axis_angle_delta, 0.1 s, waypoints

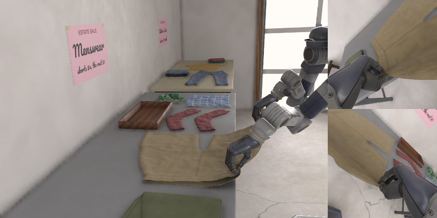R 334 -103 854, 2 0 -100, 100 -5 2, 0, tips 13 49 121, 21 57 126, 2 58 125, -12 51 122, -28 53 109. L 467 311 828, 0 0 -100, -100 5 0, 0, tips 14 -49 120, 19 -61 125, 3 -57 124, -12 -54 122, -28 -56 109. Base. Camera 539 1280 1357, 18 -94 -30, -98 -17 -5

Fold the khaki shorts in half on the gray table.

right position: 1.9 -0.1 5.0; rotation: 0.10 0.99 -0.05 1.1; thumb: 0.8 3.1 -2.1; index: -0.1 -2.4 -1.2; middle: 0.3 -1.2 -0.6; ring: 0.0 0.1 0.0; little: 0.0 0.0 0.0
left position: 0.3 -0.1 1.6; rotation: 0.03 -0.24 0.97 0.5; thumb: 0.6 -2.8 -1.9; index: 0.1 2.6 -1.2; middle: 0.1 1.0 -0.5; ring: 0.0 0.0 0.0; little: 0.0 0.0 0.0
